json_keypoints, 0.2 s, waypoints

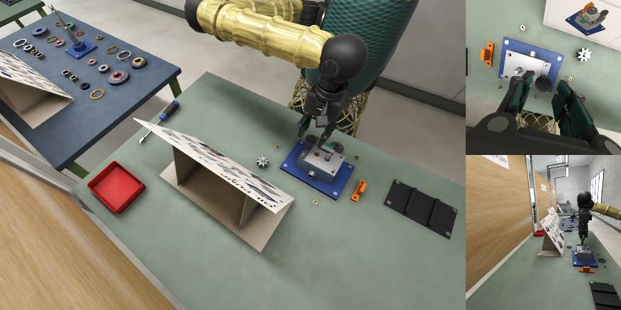R 691 -15 162, 1 0 -100, -20 -98 0, 46. Base. Camera 1113 -21 674, -44 -29 -85, -43 90 -8
{"arm": {"points": [690.3, -15.3, 282.3, 697.7, 17.5, 162.4, 684.4, -47.3, 162.1]}, "base": [0.0, 0.0, 0.000]}

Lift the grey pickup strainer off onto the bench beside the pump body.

{"arm": {"points": [691.7, -14.9, 263.0, 698.6, 17.1, 142.9, 685.9, -47.9, 143.1]}, "base": [0.0, 0.2, 0.000]}
